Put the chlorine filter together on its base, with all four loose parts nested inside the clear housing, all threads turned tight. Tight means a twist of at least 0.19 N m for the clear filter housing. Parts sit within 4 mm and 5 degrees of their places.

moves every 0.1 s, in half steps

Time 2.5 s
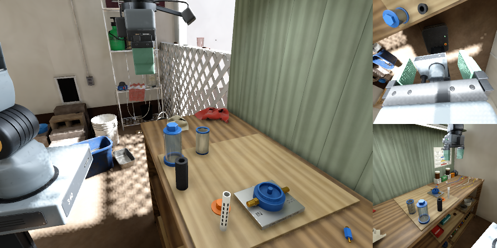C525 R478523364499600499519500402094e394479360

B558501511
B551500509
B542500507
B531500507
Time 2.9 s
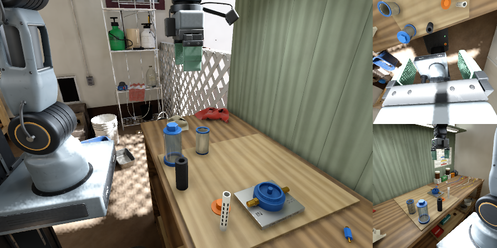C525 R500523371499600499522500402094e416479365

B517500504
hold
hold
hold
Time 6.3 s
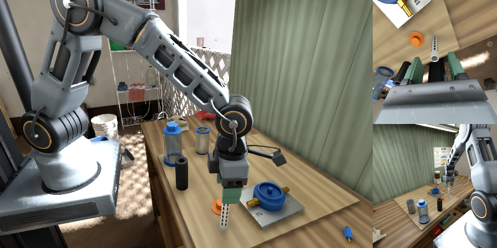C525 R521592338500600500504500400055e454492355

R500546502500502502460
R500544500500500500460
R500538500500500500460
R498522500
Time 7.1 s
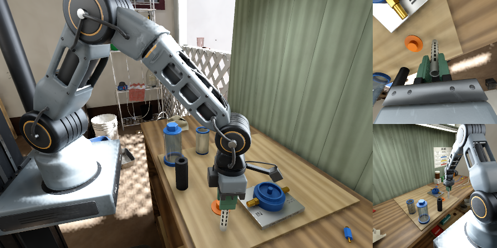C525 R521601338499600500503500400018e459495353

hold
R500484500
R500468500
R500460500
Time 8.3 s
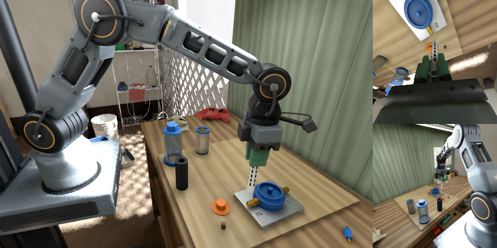C525 R540577348500600499504499400018e461496359

R588472548
R575488540
R557504532
R535520519
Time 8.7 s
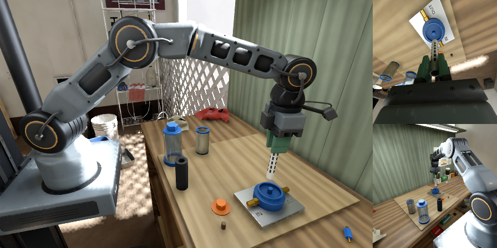C525 R557574358500600499504500400018e473508362

R517528508
R504522501
R500512500
R500504500
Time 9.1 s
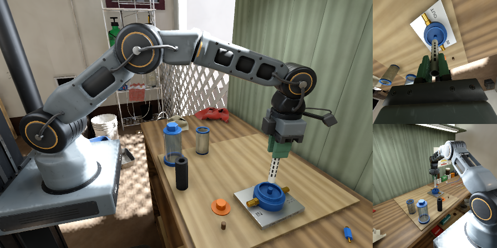C525 R558579358500600500504500400018e475510362

hold
R500500498
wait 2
R500500500
hold
R500504500
R500510500
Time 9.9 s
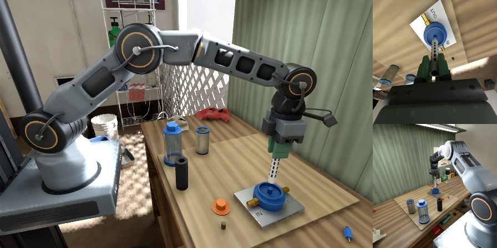C525 R558579358500600500504500400018e475511362

R502512500
R502512498
R502512498
R502512498
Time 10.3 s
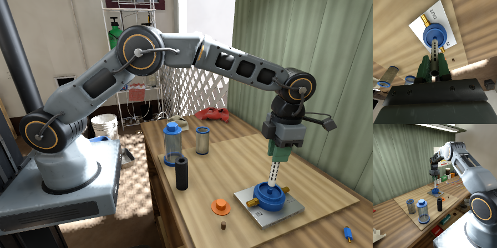C525 R558581358500600500504500400018e476512362

R502510498502500502500
R500510498
R500512500500500500500
R500512500
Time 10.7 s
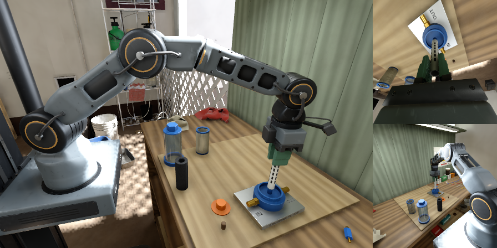C525 R558584358500600500504500400018e477513362

R500510500
R500510500
R500512500
R500512500
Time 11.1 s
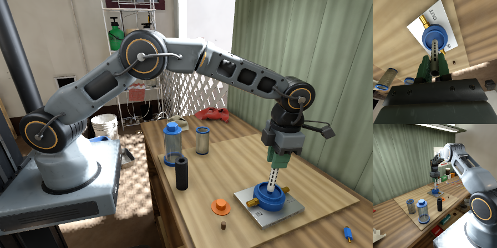C525 R559587358500600500504500400018e477513362

R500510500
R500510500
R500512500
R500510500
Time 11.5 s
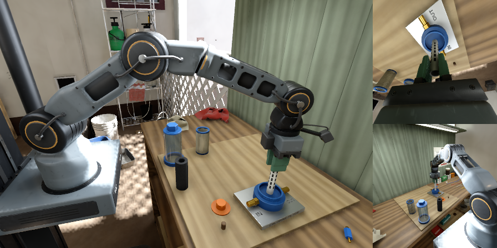C525 R558589358500600500504500400018e478514362

hold
hold
R500500500500500500515
hold
hold
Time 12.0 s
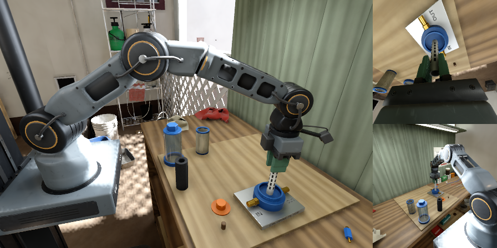C525 R558590358500600500504500400018e478514362

hold
hold
hold
hold
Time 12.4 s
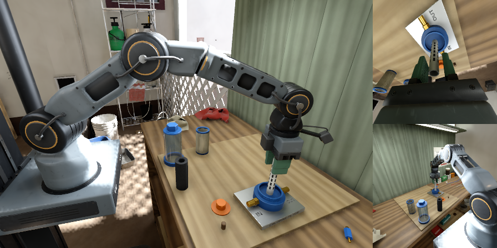C525 R558590358500600500504500400033e478514362

hold
hold
hold
hold
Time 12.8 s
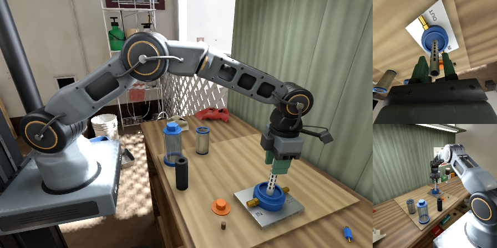C525 R558590358500600500504500400033e478514362

R500478500500500500540
R498458500500500500540
R488448504500500500540
R475452510500500500540
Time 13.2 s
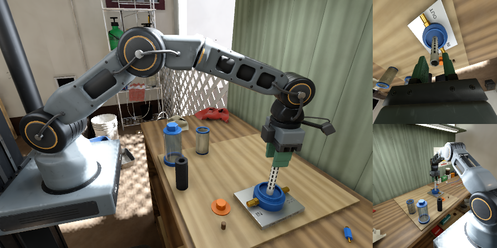C525 R557582358500600500504500400033e476511362

R450460518500498500540
R427472523500498500536
R411486529
R406500532500498502500
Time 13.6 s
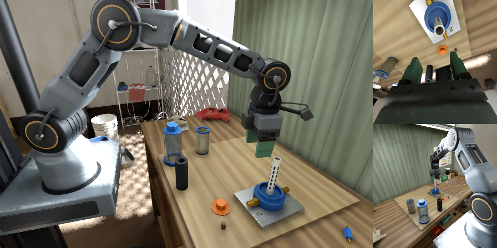C525 R545576362500600500505500400062e463497364

R404510532
R403514530500498500500
R403518530500498500500
R403524530500498502500
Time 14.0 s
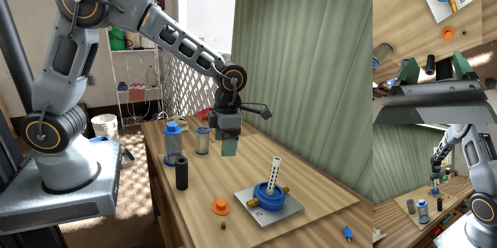C525 R522579369501600500506500400076e448487366

R406528532500498502500
R407530530500498502500
R415534529
R425536525500498500500
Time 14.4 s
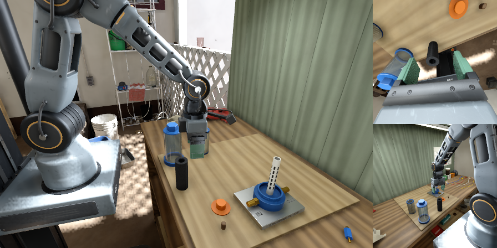C525 R501586376500600500508500400076e436482368

R446534518
R465530511
R482522505
R494512501
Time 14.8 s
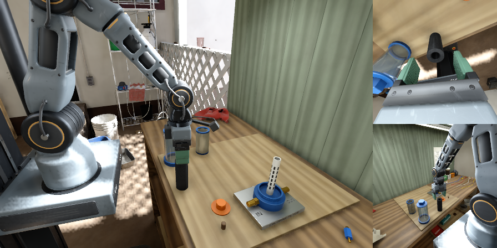C525 R493592378500600500509500400076e434482369

R498506500
hold
hold
hold
